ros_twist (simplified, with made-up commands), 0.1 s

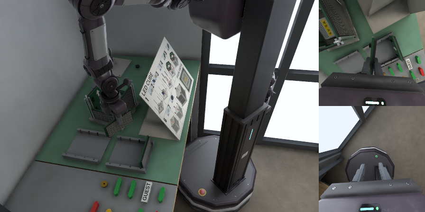R -41 -258 592, 0 0 -100, -100 0 0, 40. L 129 492 987, 0 0 -100, -99 -12 0, 11. Base. Camera -521 695 1724, 59 -37 -72, -59 -80 -8

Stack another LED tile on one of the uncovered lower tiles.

right_twist: {linear: {x: 0.000, y: 0.000, z: 0.000}, angular: {x: 0.00, y: 0.00, z: 0.00}}
right_gripper: {position: 0.040}
left_twist: {linear: {x: 0.204, y: 0.003, z: 0.145}, angular: {x: 0.00, y: 0.00, z: -1.45}}
left_gripper: {position: 0.000}
cmd_vel: {linear: {x: 0.000, y: 0.000}, angular: {z: 0.00}}
